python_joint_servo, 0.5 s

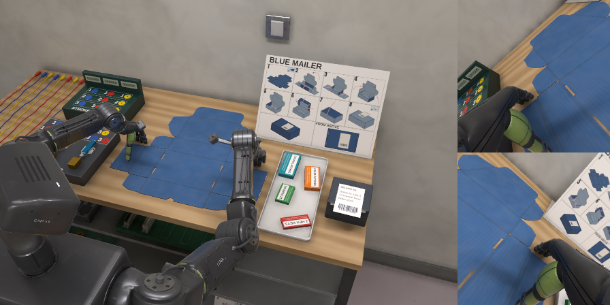R joints 62 14 -30 54 27 -80 15, 679 -207 872, -13 0 -99, 99 0 -13, 96, tips 15 -12 123, 21 106 124, 4 108 125, -13 107 122, -28 104 102. L joints 84 26 -88 54 70 -60 32, 682 206 871, -12 0 -99, -99 1 12, 96, tips 15 12 123, 21 -106 124, 4 -108 125, -13 -107 122, -28 -104 102. Torso joints 375. Base. Camera -286 -487 1868, 70 25 -67, 31 -95 -3
right.servo_j([1.088, 0.240, -0.517, 0.941, 0.465, -1.389, 0.257])
right.gripper.move(0.096)
right.move_thumb(0.015, -0.012, 0.123)
right.move_index(0.021, 0.106, 0.124)
right.move_middle(0.004, 0.108, 0.125)
right.move_ring(-0.013, 0.107, 0.122)
right.move_little(-0.028, 0.104, 0.102)
left.servo_j([1.457, 0.452, -1.532, 0.936, 1.226, -1.041, 0.553])
left.gripper.move(0.096)
left.move_thumb(0.015, 0.012, 0.123)
left.move_index(0.021, -0.106, 0.124)
left.move_middle(0.004, -0.108, 0.125)
left.move_ring(-0.013, -0.107, 0.122)
left.move_little(-0.028, -0.104, 0.102)
torso.move(0.375)
base.move(0.000, 0.000, 0.000)

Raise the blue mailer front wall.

right.servo_j([1.062, 0.255, -0.514, 0.995, 0.468, -1.422, 0.270])
right.move_middle(0.004, 0.105, 0.126)
left.servo_j([1.456, 0.483, -1.535, 0.999, 1.217, -1.058, 0.587])
left.move_middle(0.004, -0.105, 0.126)
